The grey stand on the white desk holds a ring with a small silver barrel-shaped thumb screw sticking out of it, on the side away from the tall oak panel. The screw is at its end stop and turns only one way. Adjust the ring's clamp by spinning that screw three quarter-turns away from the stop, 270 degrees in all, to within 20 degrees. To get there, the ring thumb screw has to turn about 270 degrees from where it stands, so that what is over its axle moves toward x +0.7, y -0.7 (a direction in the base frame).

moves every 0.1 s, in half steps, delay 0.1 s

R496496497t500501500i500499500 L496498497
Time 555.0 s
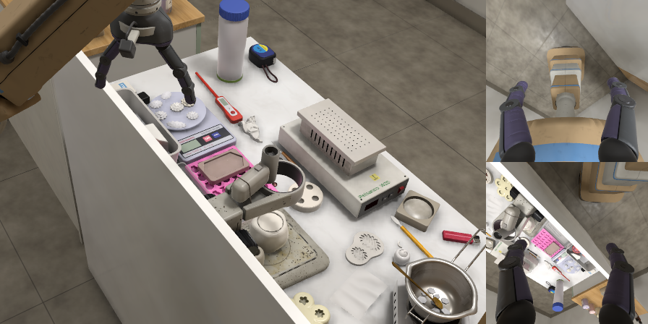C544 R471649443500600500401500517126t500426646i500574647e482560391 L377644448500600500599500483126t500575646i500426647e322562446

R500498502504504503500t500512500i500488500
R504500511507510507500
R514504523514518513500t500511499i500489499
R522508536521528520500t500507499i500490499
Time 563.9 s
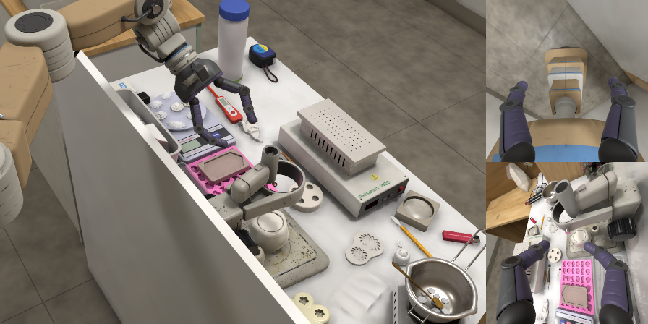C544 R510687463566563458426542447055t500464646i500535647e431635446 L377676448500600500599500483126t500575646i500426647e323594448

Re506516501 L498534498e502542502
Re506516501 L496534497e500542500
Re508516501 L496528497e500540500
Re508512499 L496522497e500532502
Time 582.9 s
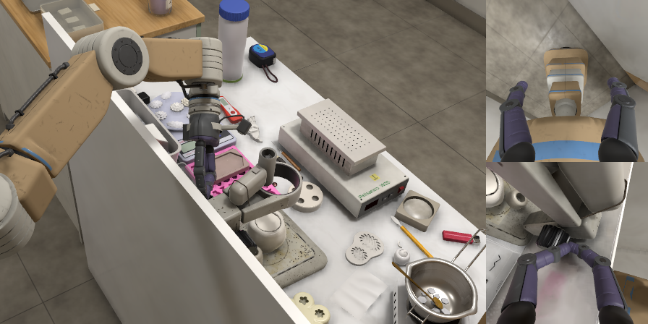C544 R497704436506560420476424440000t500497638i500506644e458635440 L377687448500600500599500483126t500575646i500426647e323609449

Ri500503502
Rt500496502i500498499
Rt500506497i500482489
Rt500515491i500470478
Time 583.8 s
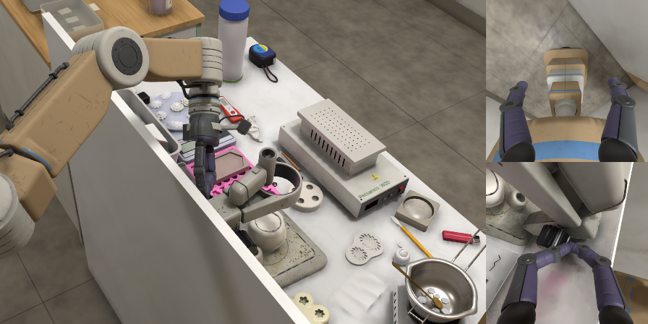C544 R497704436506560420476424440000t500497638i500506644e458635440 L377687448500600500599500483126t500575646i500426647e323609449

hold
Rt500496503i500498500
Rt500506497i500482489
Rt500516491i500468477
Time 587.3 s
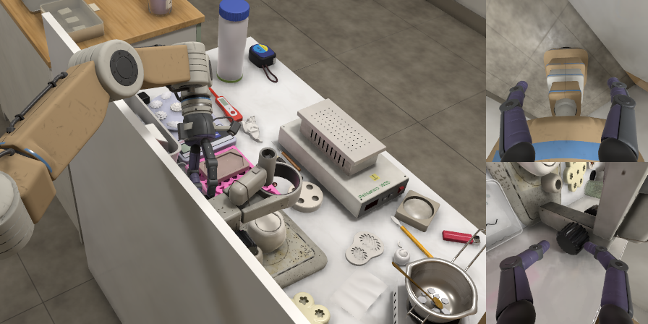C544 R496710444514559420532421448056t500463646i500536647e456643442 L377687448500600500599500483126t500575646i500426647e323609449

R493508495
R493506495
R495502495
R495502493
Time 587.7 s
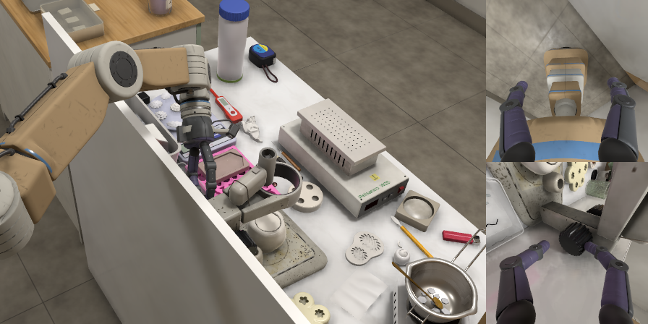C544 R496712443514559420532421448057t500463646i500537647e455644442 L377687448500600500599500483126t500575646i500426647e323609449

R493500493i500497500
R493498493
R491498492i500495500
R492498490
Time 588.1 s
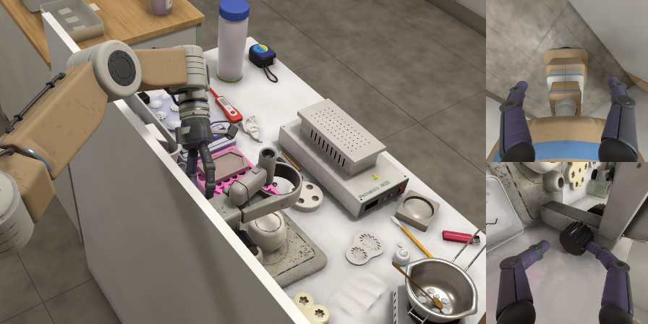C544 R495712443514558420532421448059t500463646i500539647e455644443 L377687448500600500599500483126t500575646i500426647e323609449

R490498490i500494499
R490498490i500493499
hold
R493498495i500492500
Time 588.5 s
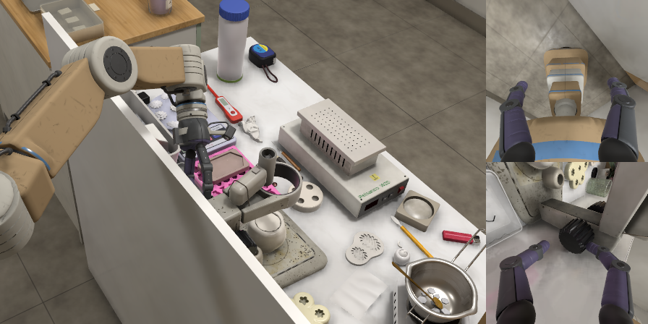C544 R494712442514558420532421448059t500463646i500539646e453642443 L377687448500600500599500483126t500575646i500426647e323609449

R495500495i500491500
hold
Ri500490500
hold
Ri500489499
R496504499
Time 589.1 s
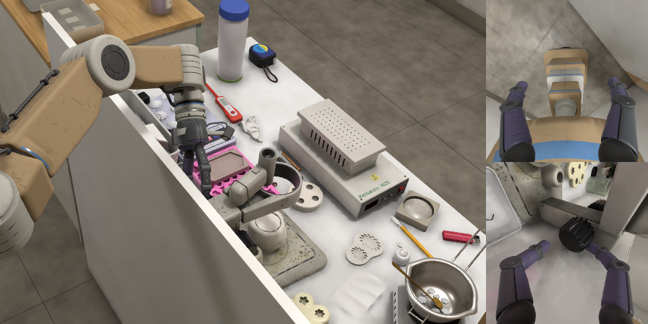C544 R494712442514558420532421448058t500463646i500538647e453642443 L377687448500600500599500483126t500575646i500426647e323609449

R494508501i500488499
R491512503
R491512503i500485499
R492510499i500482498
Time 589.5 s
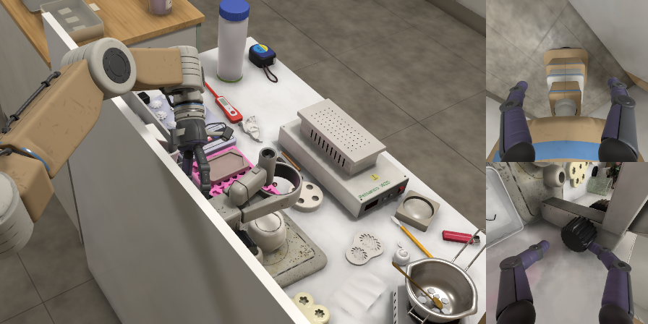C544 R493713442514558420532420448063t500463646i500543647e453643443 L377687448500600500599500483126t500575646i500426647e323609449

R491508494i500479498
R491506492i500476498
R489506492i500474497
R489506492i500473497
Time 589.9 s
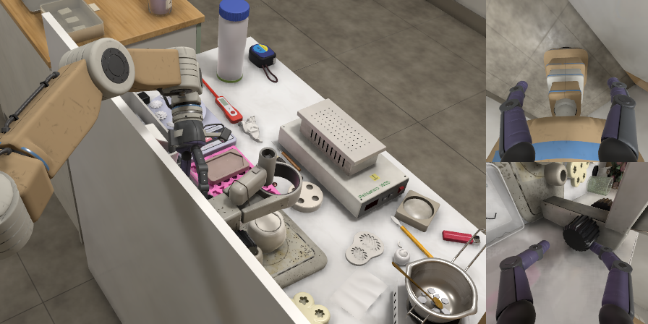C544 R492714442514557419532420449065t500463646i500545647e452644443 L377687448500600500599500483126t500575646i500426647e323609449

R490508490i500471496
R489508492i500470495
R491508494i500469495
Ri500468494
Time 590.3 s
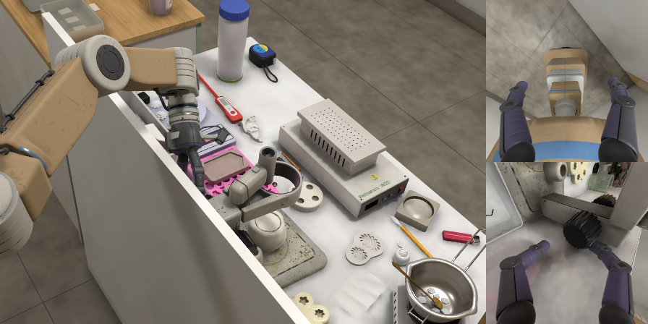C544 R490714441514557419532420449063t500463646i500543647e451643444 L377687448500600500599500483126t500575646i500426647e323609449

R496506497i500467494
Ri500466493
Ri500466493
Ri500465492
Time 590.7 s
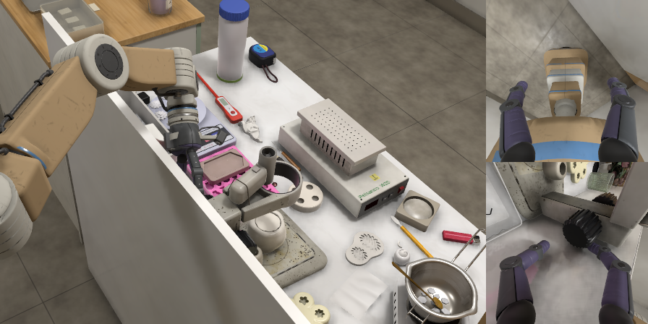C544 R490714440514557419531420449061t500463646i500541647e450642444 L377687448500600500599500483126t500575646i500426647e323609449

Ri500464492
Ri500464491
Ri500463491
Ri500462490
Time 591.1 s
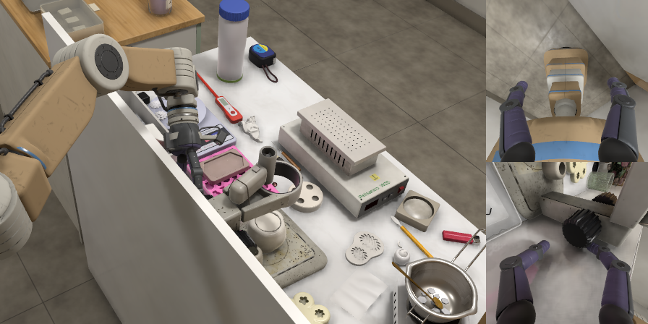C544 R490714440514557419531420449060t500463646i500540647e450642444 L377687448500600500599500483126t500575646i500426647e323609449

hold
R500500498i500461489
R501492494
R501486494i500462488
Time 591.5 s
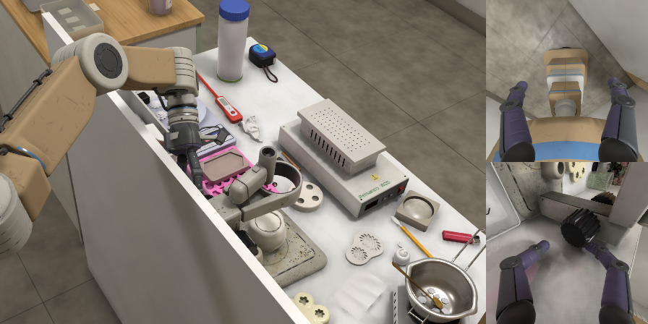C544 R490713440514557419531420449056t500463646i500536647e450642444 L377687448500600500599500483126t500575646i500426647e323609449

R501486496
R504490501i500472490
R509492506i500477492
R512496510i500482493
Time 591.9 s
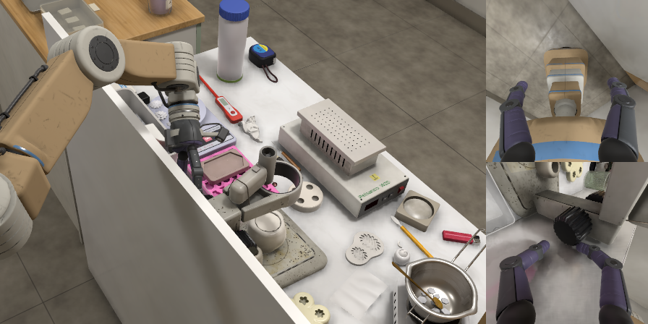C544 R491710439514558419531420448042t500463646i500522644e449639444 L377687448500600500599500483126t500575646i500426647e323609449

R516500513i500486495
R512508510i500488496
R507514507i500490497
R501520504i500491498
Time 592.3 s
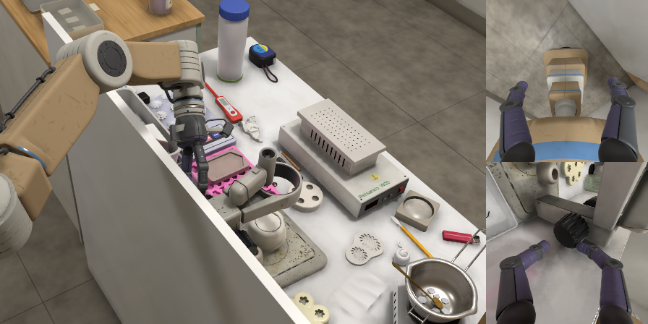C544 R493710441514558419531420448044t500463646i500524644e452640443 L377687448500600500599500483126t500575646i500426647e323609449

R500524502i500491498
R498526500i500490499
R498526498i500489499
R499522494
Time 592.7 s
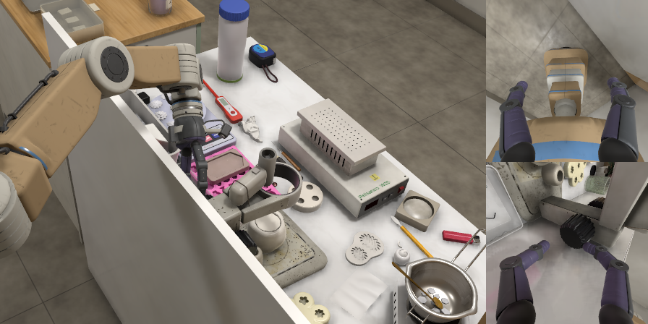C544 R492712443515557419531420449055t500463646i500535645e453643443 L376687448500600500599500483126t500575646i500426647e323609449

R498516489i500483499
R496514485
R495512485i500479499
R494512487i500478499
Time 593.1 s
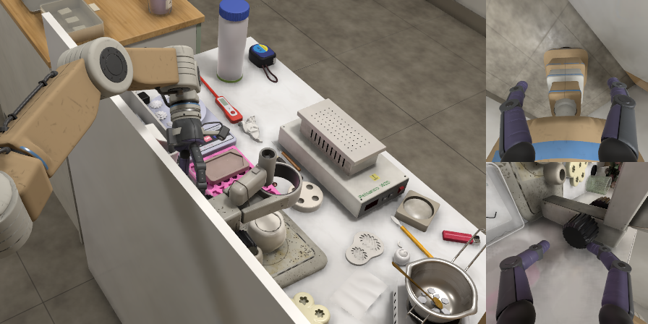C544 R491713443515557419531419450060t500463646i500540646e452644444 L377687448500600500599500483126t500575646i500426647e323609449

R494514487i500477498
R496514489i500476498
R498512489i500475498
Ri500475497
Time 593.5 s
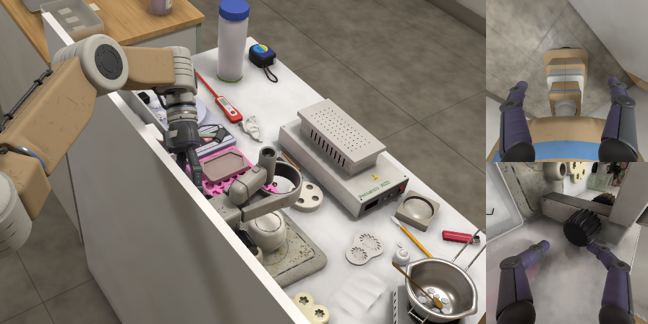C544 R490714441515557419531420449060t500464646i500540647e450643444 L376687448500600500599500483126t500575646i500426647e323609449

Ri500474497
hold
Ri500474496
hold
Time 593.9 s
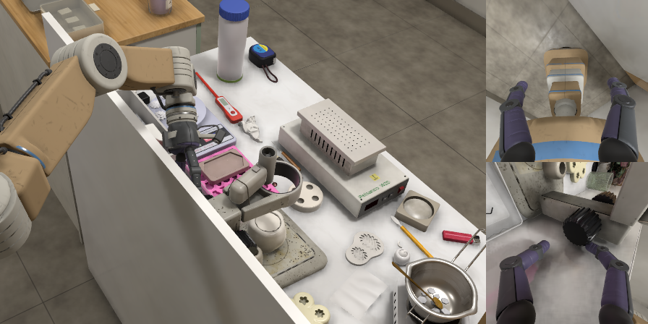C544 R489714441515557419531420449058t500464646i500538647e450642444 L376687448500600500599500483126t500575646i500426647e323609449

Ri500474495
R505502493i500473495
R506494487
R509488483i500474495
R513484484
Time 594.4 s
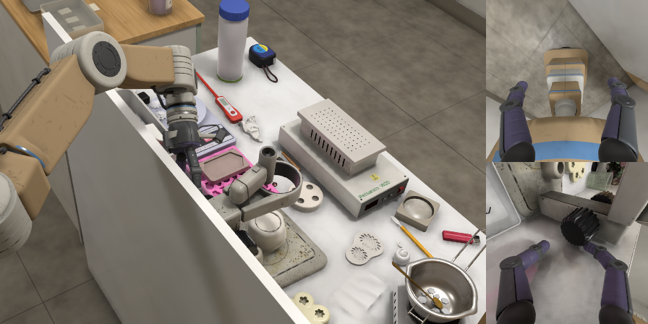C544 R490713440514557419531420449053t500464646i500533647e449641444 L376687448500600500599500483126t500575646i500426647e323609449

R516488491i500483496
R518492501i500489497
R521496510i500494498
R520502512i500497499
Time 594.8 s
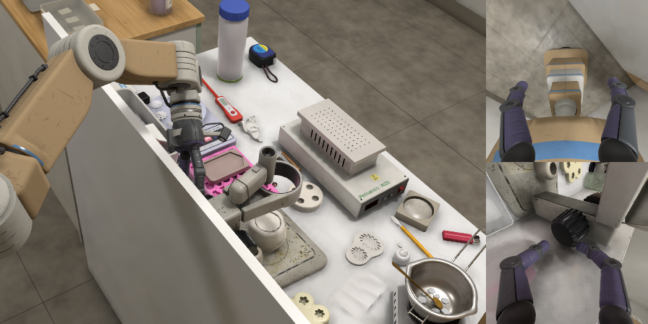C544 R492710438514558420531420448042t500463646i500522645e450639443 L376687448500600500599500483126t500575646i500426647e323609449

R515508507i500499500
R510512502i500499500
R502518498i500499500
R498522498i500499500
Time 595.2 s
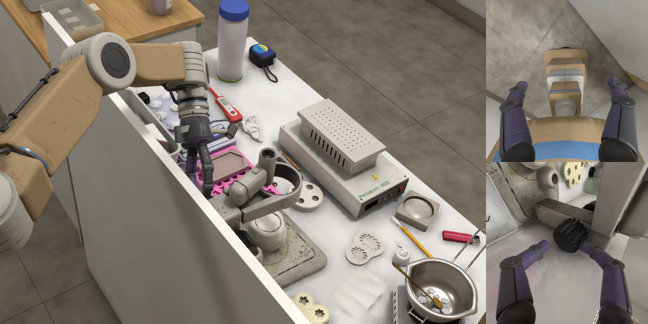C544 R495710441514558420532421448048t500463646i500528646e453641443 L377687448500600500599500483126t500575646i500426647e323609449

R496524497i500497500
R497522495i500494501
R497518491
R498512487i500487501
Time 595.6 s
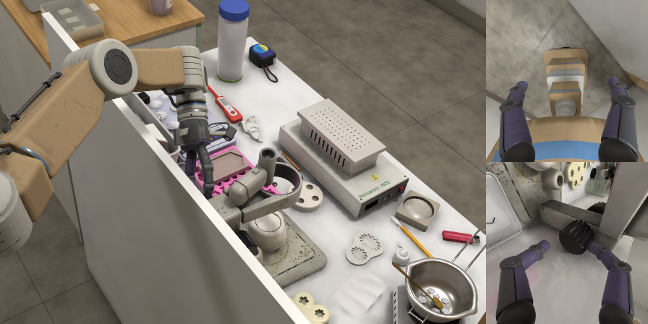C544 R495713442515557419532420449061t500463646i500541646e454644443 L376687448500600500599500483126t500575646i500426647e323609449

R496510485i500485500
R495510483i500483500
R495510485i500480500
R492508488i500478499
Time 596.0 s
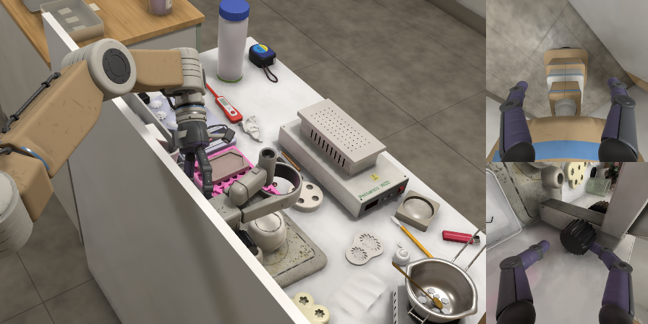C544 R494714441515557419532420449064t500464646i500544646e453644443 L377687448500600500599500483126t500575646i500426647e323609449

R493508491i500476499
R493508491i500475498
Ri500473498
Ri500472497
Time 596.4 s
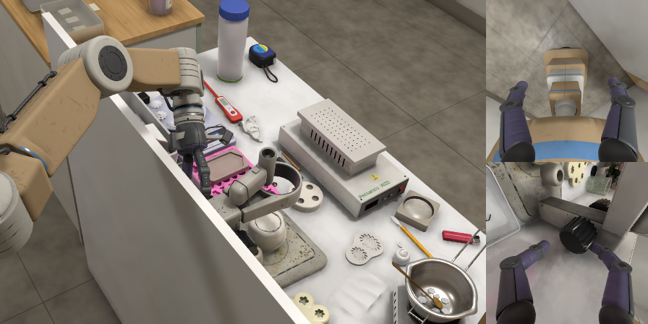C544 R493714440515557419532420449064t500464646i500544647e452643443 L377687448500600500599500483126t500575646i500426647e323609449

Ri500471497
Ri500469496
Ri500468495
Ri500467495
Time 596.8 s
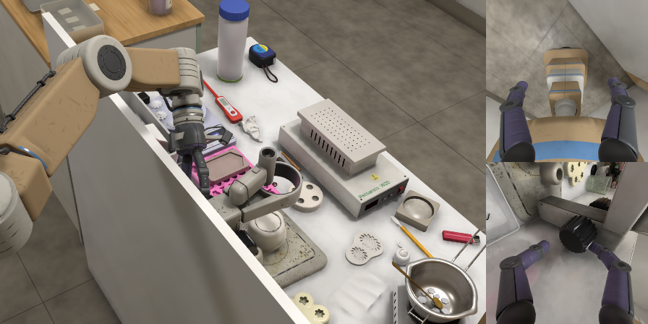C544 R493714440515557419531420449063t500464646i500543647e451643443 L377687448500600500599500483126t500575646i500426647e323609449

R499510496i500466494
Ri500465493
Ri500464493
Ri500463492
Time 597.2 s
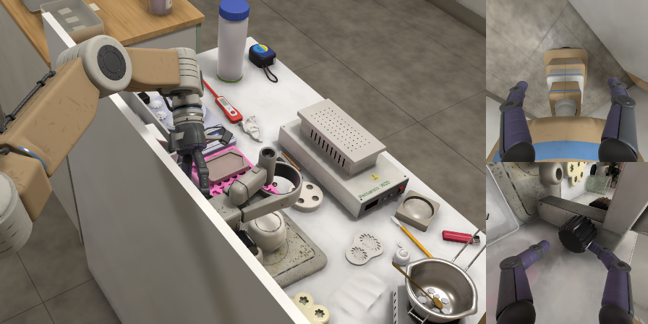C544 R493713440515557419531420449062t500464645i500542647e451643443 L377687448500600500599500483126t500575646i500426647e323609449

Ri500462492
Ri500461491
Ri500460490
Ri500460490
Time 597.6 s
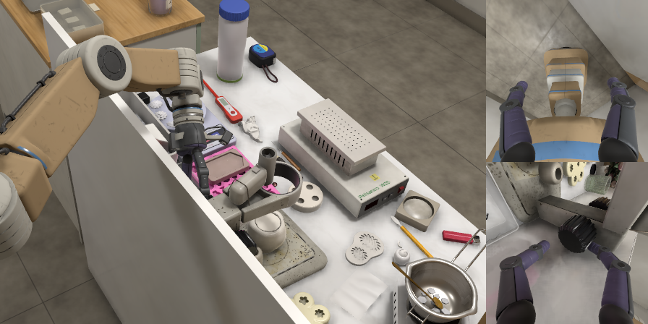C544 R493713440515557419531419449061t500464645i500542647e451643444 L377687448500600500599500483126t500575646i500426647e323609449

Ri500459489
Ri500458488
Ri500457488
Ri500457487
Ri500456487
hold
Ri500456486
hold
R496514497
R494514497
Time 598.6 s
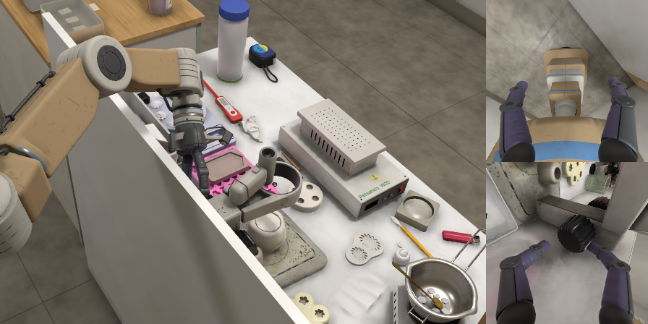C544 R493713439515556419531419449060t500464645i500540647e452643443 L376687448500600500599500483126t500575646i500426647e323609449

R492514497
R492514497
R492516497
hold
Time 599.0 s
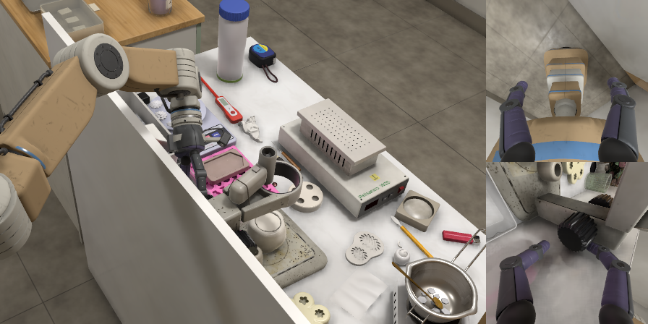C544 R492714438514557419531419449059t500464645i500539647e450642444 L376687448500600500599500483126t500575646i500426647e323609449

R498514502
R500512502
hold
R501510504
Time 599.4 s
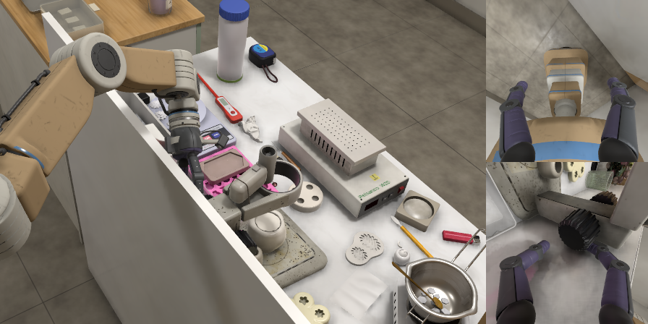C544 R491714438514557419530420449058t500464645i500538647e450642444 L376687448500600500599500483126t500575646i500426647e323609449

hold
hold
R500506502
R500502500
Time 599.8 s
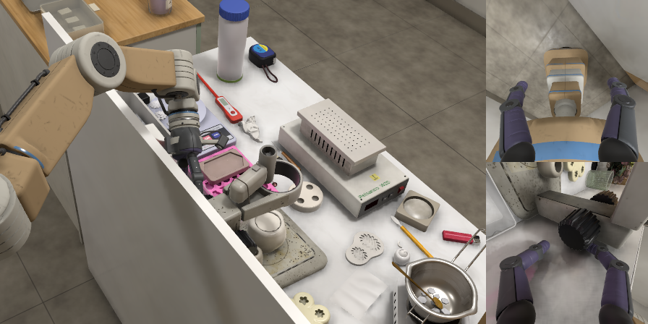C544 R491714437514557419530420449057t500464645i500537647e450642444 L376687448500600500599500483126t500575646i500426647e323609449

R498496500
R498494500
R498492500i500467487
R500490502i500474489
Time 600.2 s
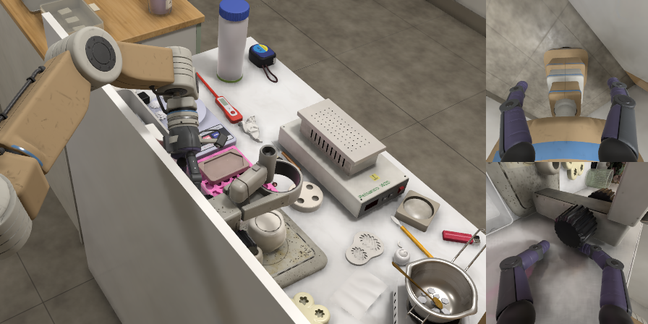C544 R490712436514558419531420448043t500464646i500523645e448640444 L376687448500600500599500483126t500575646i500426647e323609449

R501490504i500479491
R503492507i500486494
Ri500492497
Ri500497499
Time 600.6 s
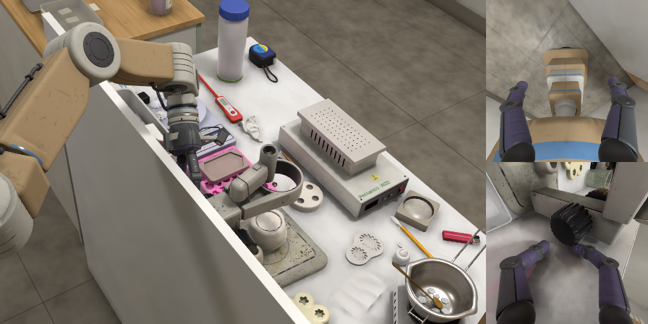C544 R490711437514558420532421448034t500463646i500514642e447638444 L377687448500600500599500483126t500575646i500426647e323609449

Ri500501500
Ri500505501
Ri500509502
Ri500511503
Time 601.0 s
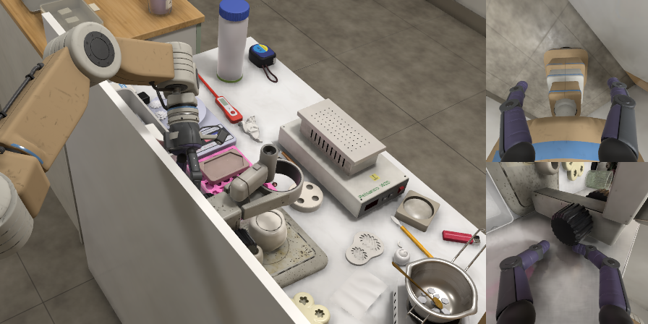C544 R490711437514559420532421448037t500463646i500517643e447638444 L377687448500600500599500483126t500575646i500426647e323609449

Ri500513503
Ri500512502
Ri500510502
Rt500498501i500508501
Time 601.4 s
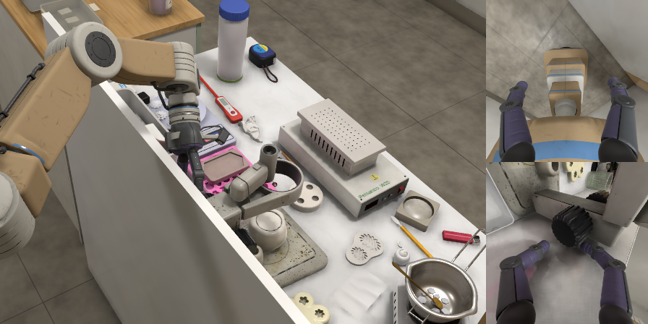C544 R491711437514559420532421448051t500463646i500531646e447638444 L377687448500600500599500483126t500575646i500426647e323609449

hold
Rt500499500
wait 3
R498492500500496500500t500507500i500493500
R499488504496492499500t500512500i500488500
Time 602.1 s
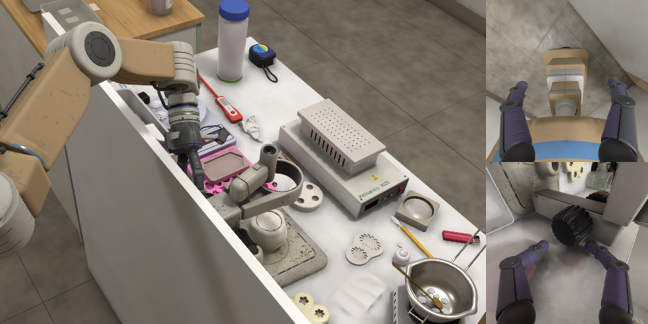C544 R491711437514559420532421448058t500462646i500537647e447638444 L377687448500600500599500483126t500575646i500426647e323609449

R502482513494486497500t500512500i500488500
R507478519490480496500t500512500i500488500
R514474525489476494500t500503500i500495499
R520474528489474494500t500511497i500483495
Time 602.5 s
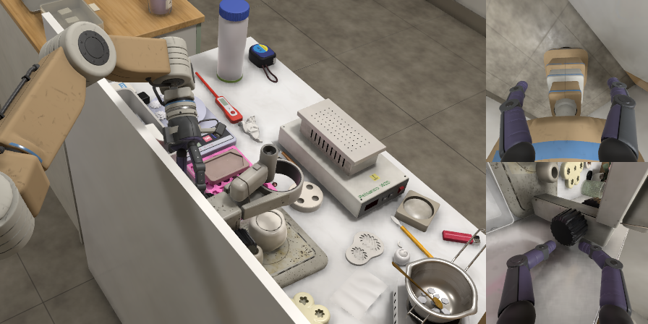C544 R492708440522556420536419454033t500475646i500525647e445639445 L377687448500600500599500483126t500575646i500426647e323609449

R525474529489476496500t500503500i500495499
R531476532489474496500t500513496i500483494
R535480531489474494500t500499502i500503503
R535482531489474494500t500506498i500492498
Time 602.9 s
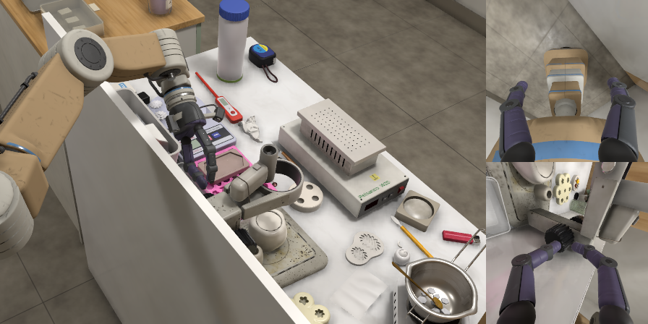C544 R498704447537548421541415467014t500483645i500514644e444644446 L377687448500600500599500483126t500575646i500426647e323609449

R538484529489474494500t500495503i500508504
R540486527489474494500t500497501
R541490523489474496500
R541492521489474496500
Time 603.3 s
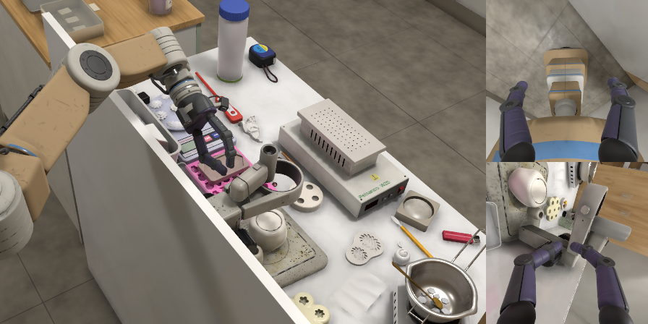C544 R507701454553540425542411482015t500483646i500515646e446650445 L377687448500600500599500483126t500575646i500426647e323609449

R540494517489474494500
R536494512491476494500
R525496506492482497500
R516496501496488497500e496512497
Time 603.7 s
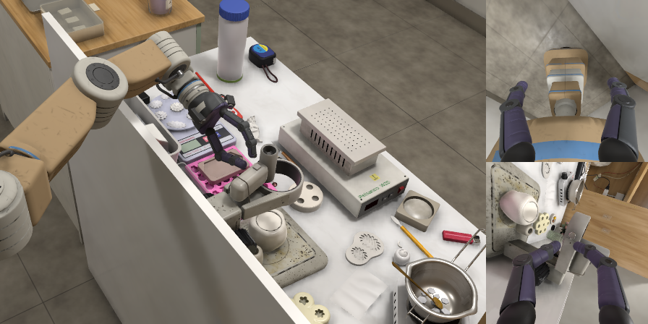C544 R516700458566533433541409496019t500482646i500518647e449656444 L377687448500600500599500483126t500575646i500426647e323609449

R507498497498494498500
hold
R496496497500498500500
hold
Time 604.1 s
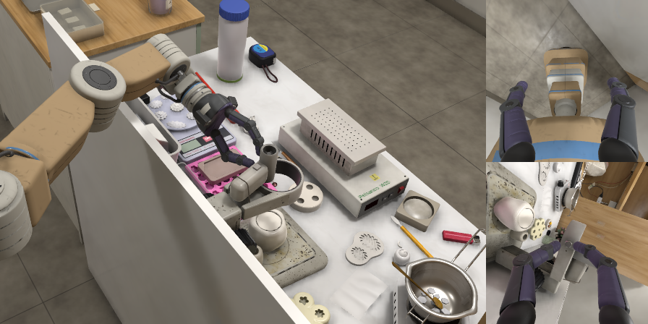C544 R519700459570531436540409500019t500482646i500518647e449657444 L377687448500600500599500483126t500575646i500426647e323609449

hold
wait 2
R497496493495498503500
R497496493491496507500
R497496493483494513500
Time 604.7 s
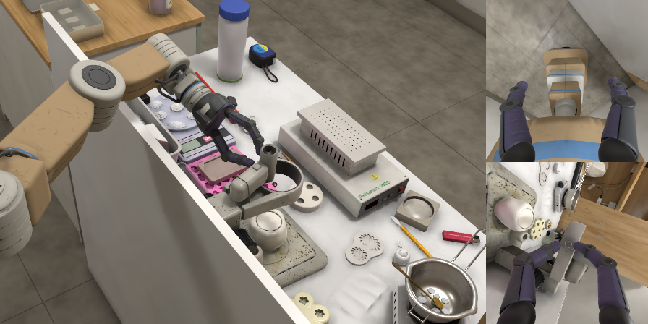C544 R519700459570531436541409501019t500482646i500518647e449657444 L377687448500600500599500483126t500575646i500426647e323609449

R499496494478492519500
R499496494474490522500
R499496494472490523500
R497496493470490523500
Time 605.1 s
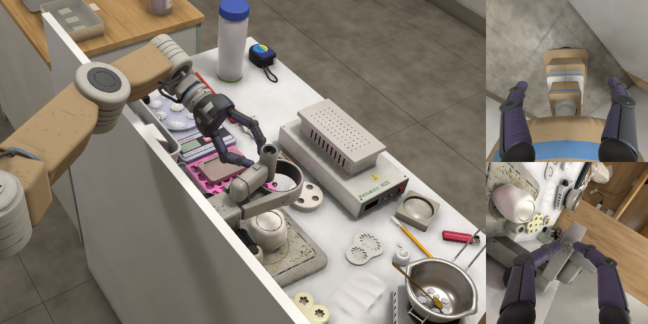C544 R519700459570530436552416517019t500482646i500518647e451657444 L377687448500600500599500483126t500575646i500426647e323609449

R499496492470490523500
R497496493469488525500
R497496493471490525500
R497496493469490525500
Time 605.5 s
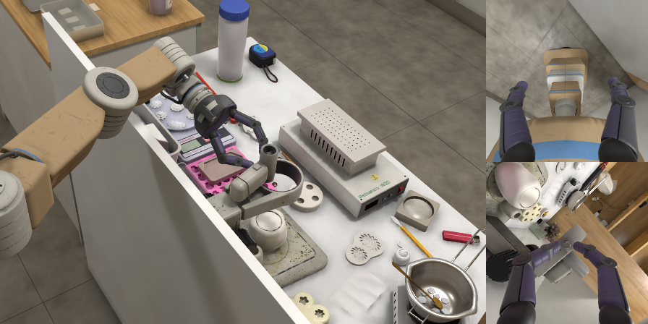C544 R520700459570529435563432538019t500482646i500518647e454659443 L377687448500600500599500483126t500575646i500426647e323609449

R499496492469490525500e502508498
R499496494472490523500e500508498
R497496493472490523500
R497496493471490525500e502506498
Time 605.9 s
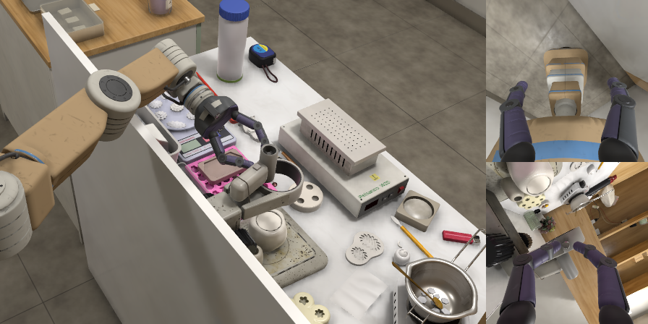C544 R520700458570528434570454555019t500482646i500518647e455660442 L377687448500600500599500483126t500575646i500426647e323609449

R497496491471490525500
R497496493472490523500e495504503
R497496493474490520500
R497496493481494515500
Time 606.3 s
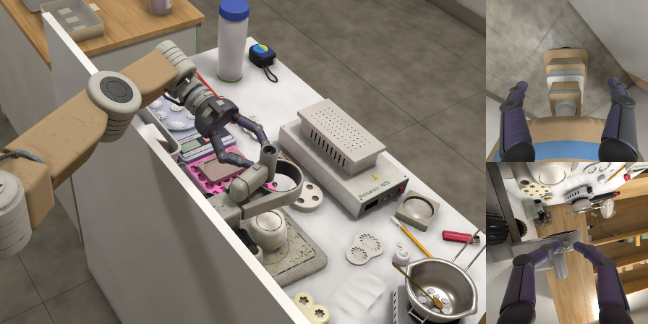C544 R520700458569527433572480567019t500482646i500518647e454660442 L377687448500600500599500483126t500575646i500426647e323609449

R497496493488496510500
R497496493495498505500
hold
R497494495500500500500
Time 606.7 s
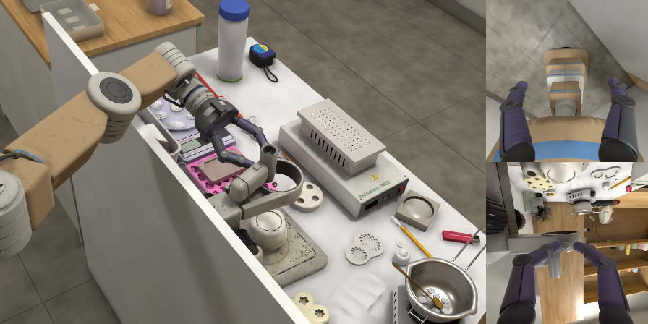C544 R520701458570526433571493571019t500482646i500518647e455661442 L377687448500600500599500483126t500575646i500426647e323609449

hold
hold
hold
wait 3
R495494493
